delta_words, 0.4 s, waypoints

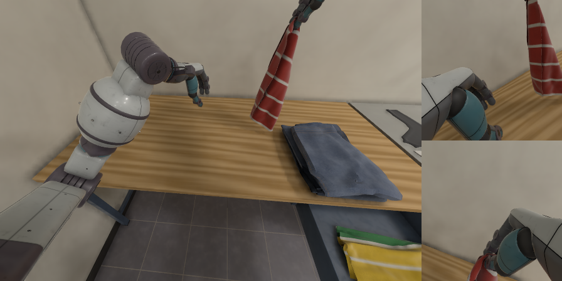R 291 47 621, -33 89 31, 8 -30 95, 0, tips 20 43 154, 31 61 155, 6 63 155. L -34 266 510, 28 93 23, -28 30 -91, 45, tips 22 -25 153, 30 -91 155, 5 -91 155. Base. Head 5 45. Camera 1328, 0 71 71, 100 0 0

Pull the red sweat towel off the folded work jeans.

R left 27 up 59 near 35 tipaway 3 cw 1 tipleft 3t505534486i496480491m501488494 L right 0 tipaway 0 open 1t500501500i500500500m500500500 B500500500
